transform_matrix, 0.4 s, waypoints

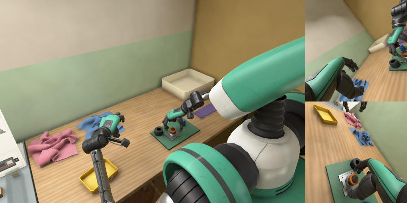R 485 -79 859, -1 -1 -100, 74 67 -1, 56, tips 15 9 125, 24 81 126, 6 80 125, -10 41 66, -22 39 60. L 534 201 969, 43 -38 -82, -61 55 -58, 53, tips 15 -13 124, 23 -81 125, 6 -81 126, -10 -40 66, -22 -39 59. Base. Camera -84 403 1530, 71 -44 -55, -54 -84 -2
right matrix: -0.669 0.744 -0.008 0.485 0.744 0.669 -0.010 -0.079 -0.002 -0.013 -1.000 0.859; gripper: 0.056; thumb: 0.015 0.009 0.125; index: 0.024 0.081 0.126; middle: 0.006 0.080 0.125; ring: -0.010 0.041 0.066; little: -0.022 0.039 0.060
left matrix: -0.666 -0.607 0.433 0.534 -0.746 0.546 -0.381 0.201 -0.005 -0.577 -0.817 0.969; gripper: 0.053; thumb: 0.015 -0.013 0.124; index: 0.023 -0.081 0.125; middle: 0.006 -0.081 0.126; ring: -0.010 -0.040 0.066; little: -0.022 -0.039 0.059
base: 0.000 0.000 0.000

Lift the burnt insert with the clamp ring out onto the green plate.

right matrix: -0.674 0.739 -0.008 0.485 0.739 0.674 -0.010 -0.079 -0.002 -0.012 -1.000 0.850; gripper: 0.043; thumb: 0.015 0.015 0.125; index: 0.024 0.072 0.126; middle: 0.006 0.072 0.125; little: -0.021 0.039 0.060
left matrix: -0.665 -0.611 0.429 0.534 -0.747 0.545 -0.381 0.202 -0.001 -0.573 -0.819 0.969; middle: 0.006 -0.081 0.125; ring: -0.010 -0.040 0.065; little: -0.021 -0.040 0.058
base: 0.000 0.001 0.000
